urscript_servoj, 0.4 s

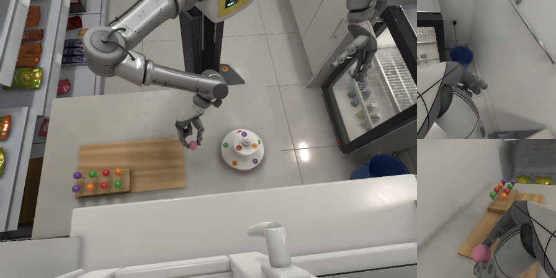R joints 63 91 -78 128 -137 102 3, 473 -516 137, 60 -27 -76, -41 -91 1, 14, tips 15 28 134, 17 66 135, 7 48 68, -11 46 61. L joints 84 43 -50 99 -117 90 -40, 652 -11 340, 30 -69 -66, -60 -67 44, 104, tips 9 10 133, 25 -112 135, 6 -113 135, -11 -113 131. Torso joints 711. Base. Camera 727 -667 950, -27 24 -93, 63 78 2
servoj([1.0912, 1.5904, -1.3669, 2.2367, -2.3869, 1.7878, 0.0565]) # right
rq_move(222) # right
set_thumb([0.015, 0.028, 0.134]) # right
set_index([0.017, 0.066, 0.135]) # right
set_middle([0.007, 0.048, 0.068]) # right
set_ring([-0.011, 0.046, 0.061]) # right
servoj([1.4671, 0.7535, -0.8781, 1.7352, -2.0334, 1.5666, -0.6933]) # left
rq_move(0) # left
set_thumb([0.009, 0.010, 0.133]) # left
set_index([0.025, -0.112, 0.135]) # left
set_middle([0.006, -0.113, 0.135]) # left
set_ring([-0.011, -0.113, 0.131]) # left
set_torso([0.711])
set_base([0.000, 0.000, 0.0000])

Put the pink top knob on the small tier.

servoj([1.2622, 1.3757, -1.3806, 2.1685, -2.2826, 1.9480, 0.0855]) # right
rq_move(255) # right
set_thumb([0.019, 0.061, 0.122]) # right
set_index([0.023, 0.035, 0.120]) # right
servoj([1.4724, 0.7545, -0.8749, 1.7325, -2.0279, 1.5700, -0.6959]) # left
set_torso([0.707])
set_base([0.000, 0.000, 0.0002])
